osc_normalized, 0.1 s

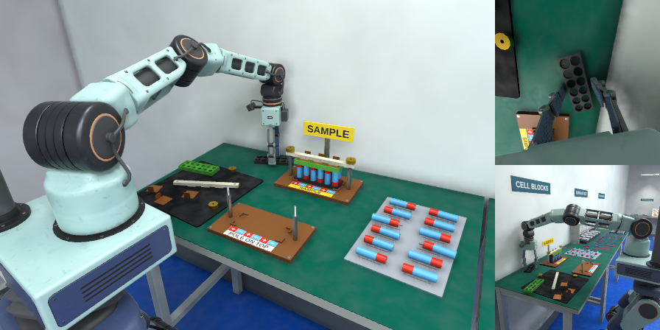R 706 113 808, 0 0 -100, 91 41 0, 63. Base. Camera -180 -523 1300, 68 59 -44, 63 -78 -6

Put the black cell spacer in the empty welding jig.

[-0.001, 0.001, -0.005, 0.000, 0.000, 0.000, 0.09, 0.000, 0.000, 0.000]
